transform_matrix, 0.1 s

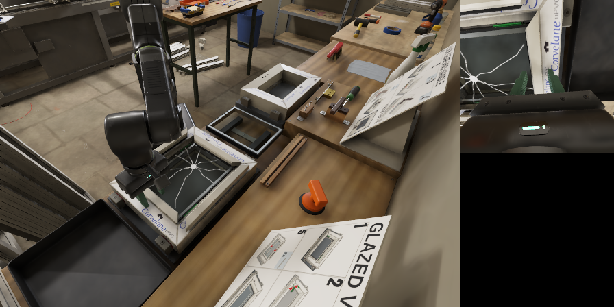R 577 -116 940, -1 0 -100, 49 -87 0, 42. Base. Camera 956 -68 1458, -63 28 -72, 38 93 4
matrix: 0.870 0.493 -0.005 0.577 0.493 -0.870 0.001 -0.116 -0.004 -0.003 -1.000 0.940; gripper: 0.042
base: 0.000 0.000 0.000

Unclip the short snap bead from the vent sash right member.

matrix: 0.870 0.492 -0.005 0.577 0.492 -0.870 0.002 -0.116 -0.003 -0.004 -1.000 0.937
